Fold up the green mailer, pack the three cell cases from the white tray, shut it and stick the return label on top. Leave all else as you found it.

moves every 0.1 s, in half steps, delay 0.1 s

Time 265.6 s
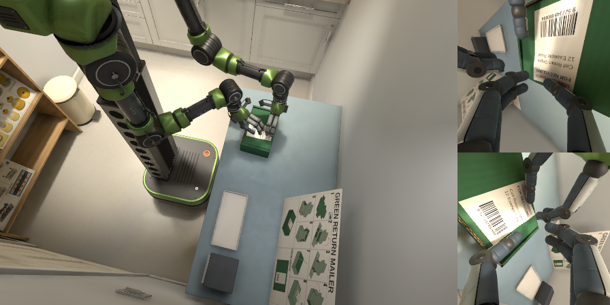C566 R529767392568562461554422469045t500468646i512530647m488530647e424724372 L546773396478569431533572562026t500527648i512484647m488484646e476719464

R473430381t500472500i500529500m500529500 L499452585499500497500t500537494i500480500m500480500
R463426386t500474500i500526500m500526500 L498446616t500536491i500474500m500475500
R453426389t500478500i500519500m500518500 L498444632499500497500t500532490i500472500m500472500
R445424395i500513499m500512499 L500440634500502496500t500511498i500472500m500472500
R442428402496500499500i500507499m500507499 L502442635t500502503i500476500m500476500
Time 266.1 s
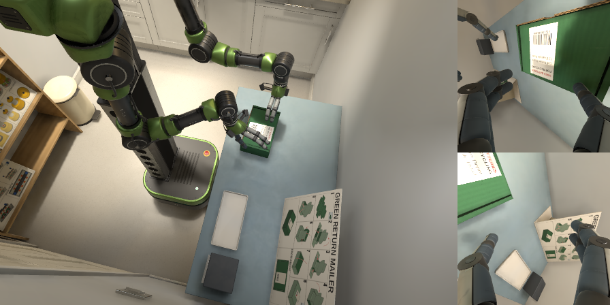C566 R523753369568562461554422469124t500428646i512569647m488568647e413724369 L546763413479569431533571562106t500576640i512454647m488454647e472721470

R455446430 L502442633t500498506i500478499m500478499
R472470460 L502444633501500498500t500499504i500485499m500485499
Rm500501500 L502444635501500496500m500491499
L502444635i500497500
L502442635501500496500
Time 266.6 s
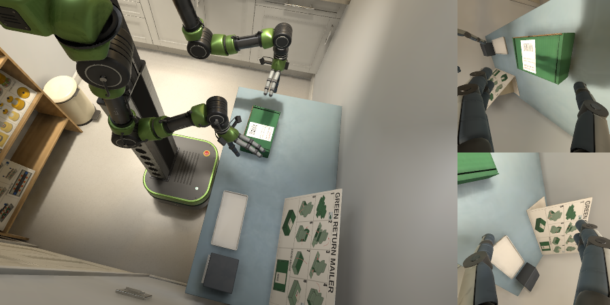C566 R517745358568562461554421470126t500425646i512574647m488574646e406723370 L547752439481570431535570562126t500576645i512427646m488426646e468722476

L500444628
L500458594501500498500
L497476554
hold
hold
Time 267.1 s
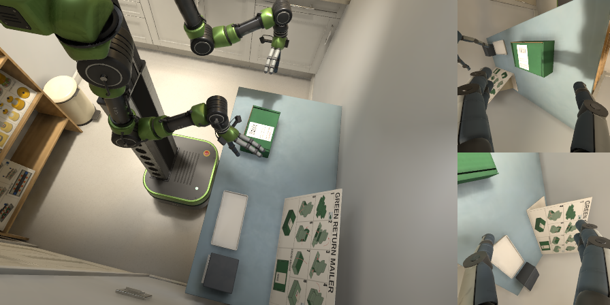C566 R517745358568561460554421470126t500425646i512574647m488574646e406723370 L547744459482570431536570562126t500576645i512426647m488426646e470722480

hold
hold
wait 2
R494496500
hold
hold
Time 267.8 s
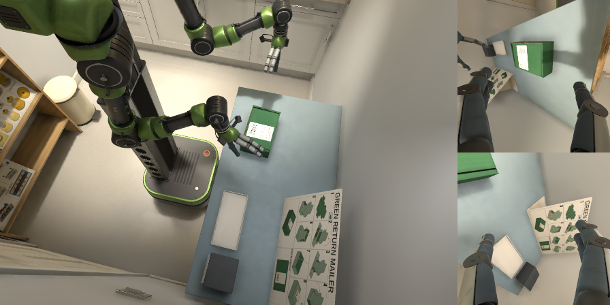C566 R516744358568561460554421470126t500425646i512574647m488574646e406723370 L547744459482570431536570562126t500576645i512426647m488426646e470722480

hold
hold
hold
hold
hold
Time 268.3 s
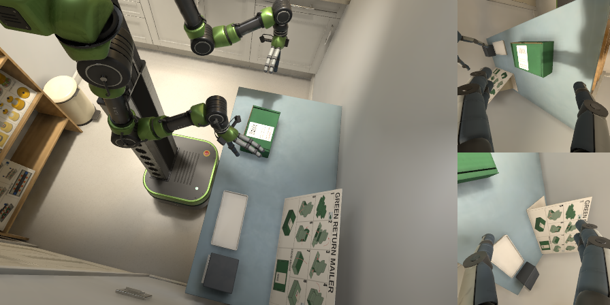C566 R516744358568562460554421470126t500425646i512574647m488574646e405723370 L547744459482570431536570562126t500576645i512426647m488426646e470722480

hold
hold
hold
hold
hold
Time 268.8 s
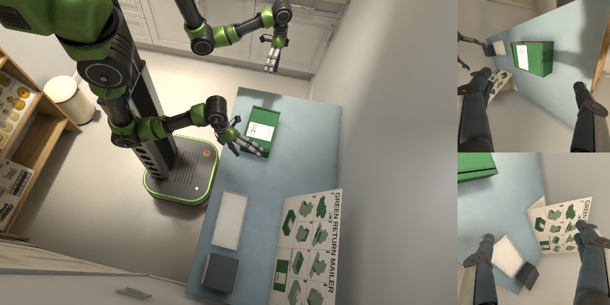C566 R516744358568561460554421470126t500425646i512574647m488574646e405723370 L547744459482570431536570562126t500576645i512426647m488426646e470722480

done
